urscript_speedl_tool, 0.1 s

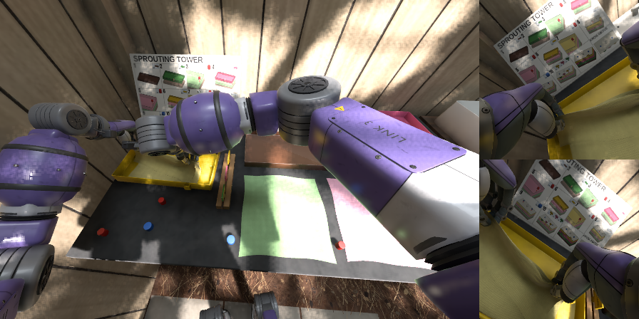R -173 419 346, 0 100 0, 11 0 99, 2, tips 15 30 124, 21 45 124, 5 48 125, -12 47 122. L -351 406 381, 0 100 0, -10 0 -100, 2, tips 15 -43 121, 21 -58 124, 4 -61 124, -13 -57 122. Base. Camera 483, 0 78 63, 100 0 0

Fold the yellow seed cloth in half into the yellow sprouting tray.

speedl(in_tool([-0.006, 0.017, 0.011, 0.00, 0.00, 0.00]), a=5) # right
rq_move(255) # right
set_thumb([0.000, 0.000, 0.000]) # right
set_index([0.000, 0.000, 0.000]) # right
set_middle([0.000, 0.000, 0.000]) # right
set_ring([0.000, 0.000, 0.000]) # right
speedl(in_tool([-0.005, -0.029, 0.012, 0.00, 0.00, 0.00]), a=5) # left
rq_move(255) # left
set_thumb([0.000, 0.000, 0.000]) # left
set_index([0.000, 0.000, 0.000]) # left
set_middle([0.000, 0.000, 0.000]) # left
set_ring([0.000, 0.000, 0.000]) # left
set_base([0.000, 0.000, 0.00])
